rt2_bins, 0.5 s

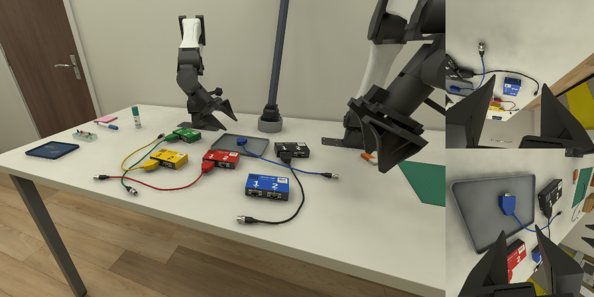R 203 -106 884, 2 70 -72, -13 71 69, 48. L 401 280 921, 5 -41 -91, 99 12 0, 75. Camera 868 135 1138, -83 -34 -44, -36 93 -2

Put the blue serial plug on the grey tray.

0 131 119 165 129 128 128 0 128 128 128 128 128 128 1
